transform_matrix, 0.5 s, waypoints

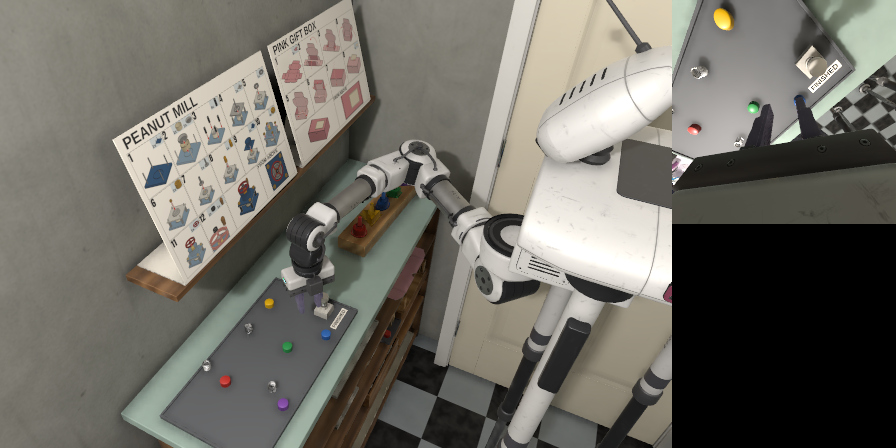R 636 122 103, 0 -1 -100, -60 -80 1, 32. Base. Camera 233 817 1015, 34 -69 -64, -90 -44 1
matrix: 0.802 -0.597 -0.005 0.636 -0.597 -0.802 -0.008 0.122 0.001 0.009 -1.000 0.103; gripper: 0.032
base: 0.000 0.000 0.000

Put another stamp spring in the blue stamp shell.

matrix: 0.837 -0.547 -0.001 0.631 -0.547 -0.837 -0.006 0.306 0.002 0.005 -1.000 0.061
